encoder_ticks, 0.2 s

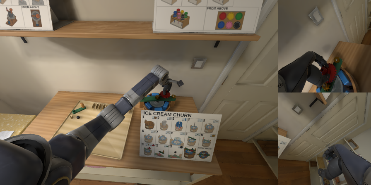R joints 100 75 -52 140 55 -94 36, 352 -401 1278, 26 -33 -91, 89 -29 36, 41, tips 15 19 125, 21 75 126, 4 74 125, -12 74 122, -27 77 110. L joints -2 61 -37 55 24 -69 16, 677 -4 1089, 2 -3 -100, -95 30 -2, 19, tips 14 -27 124, 24 -59 125, 6 -63 125, -10 -43 56, -22 -42 51. Torso joints 732. Base. Camera 113 20 1597, 69 20 -69, 28 -96 0
3189,2898,1451,3641,2675,979,2463,41,15,19,125,21,75,126,4,74,125,-12,74,122,-27,77,110,2025,2740,1631,2670,2321,1259,2230,19,14,-27,124,24,-59,125,6,-63,125,-10,-43,56,-22,-42,51,732,0,0,2048

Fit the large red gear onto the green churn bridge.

3189,2898,1451,3642,2675,978,2463,41,15,18,125,20,74,126,4,74,125,-12,75,122,-27,77,110,2025,2723,1629,2663,2314,1281,2229,4,15,-43,120,23,-52,122,6,-55,122,-10,-43,55,-21,-42,51,732,0,0,2048
